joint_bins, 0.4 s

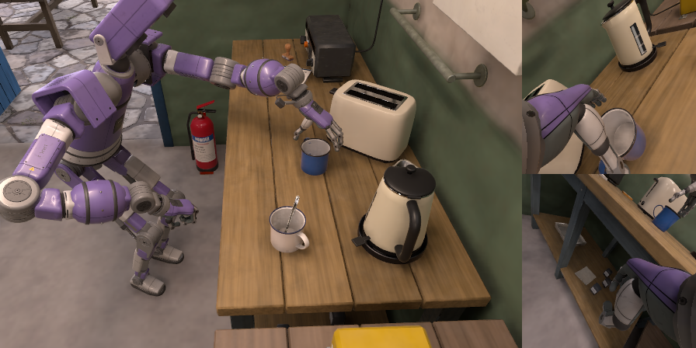R joints 53 80 -50 126 69 -35 -7, 390 -230 747, 1 0 -100, 64 77 1, 11, tips 18 28 107, 18 66 108, 7 43 74, -10 40 66. L joints 116 2 -49 39 38 -74 23, 752 43 963, -1 0 -100, -100 9 1, 96, tips 15 21 118, 21 -115 119, 4 -115 120, -13 -116 116. Torso joints 339. Camera 905 -933 1691, -25 71 -66, 95 32 -2

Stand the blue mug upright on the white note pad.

128 128 128 128 128 128 128 31 128 128 128 128 128 128 128 128 128 128 128 128 118 131 126 136 122 133 134 255 128 128 128 128 128 128 128 128 128 128 128 128 128
